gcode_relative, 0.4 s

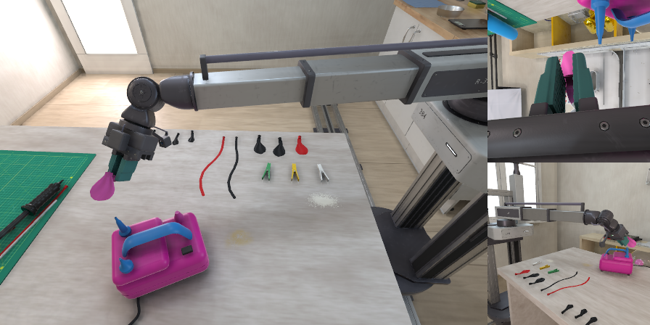R 936 256 221, 34 63 -70, -93 36 -12, 12. Base. Camera 628 609 617, 6 -71 -70, -100 -6 -2

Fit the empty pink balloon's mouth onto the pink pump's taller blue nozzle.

G91 G1 X-9.9 Y52.2 Z17.5 A8.8 B2.3 C-4.4 S0.3
